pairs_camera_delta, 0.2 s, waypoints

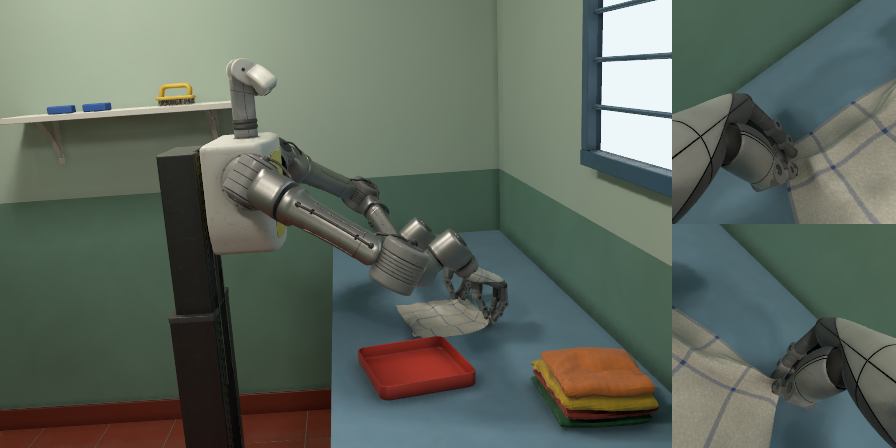R 407 238 1753, 9 97 23, 97 -14 20, 0, tips 18 46 133, 25 59 135, 6 58 135, -11 54 131. L 368 212 1968, 12 97 23, -98 15 -12, 5, tips 17 -38 134, 25 -59 136, 7 -60 136, -11 -58 132. Base. Camera 1482, -7 -97 -22

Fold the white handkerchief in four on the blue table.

R: position x=+0 y=+0 z=+0 rotation rx=-0.5 ry=+0.4 rz=+0.6 thumb thumb_x=+1 thumb_y=+15 thumb_z=-6 index index_x=-1 index_y=-9 index_z=-3 middle middle_x=+0 middle_y=-4 middle_z=-2 ring ring_x=+0 ring_y=+1 ring_z=+0 | L: position x=-1 y=+3 z=+0 rotation rx=-0.1 ry=-0.3 rz=+0.1 grip=-5 thumb thumb_x=+1 thumb_y=-8 thumb_z=+1 index index_x=+0 index_y=+7 index_z=-1 middle middle_x=+0 middle_y=+1 middle_z=-1 ring ring_x=+0 ring_y=+7 ring_z=+0 | base forward=+0 left=+1 turn_left=+0.0
